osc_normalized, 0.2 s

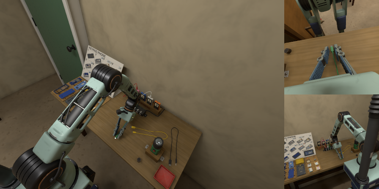R 375 32 25, -66 -5 -75, -9 100 1, 23. Base. Camera 111 -299 867, 57 37 -73, 60 -79 7

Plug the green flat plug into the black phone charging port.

[0.002, 0.001, -0.014, 0.000, 0.000, 0.000, 0.67, 0.000, 0.000, 0.000]
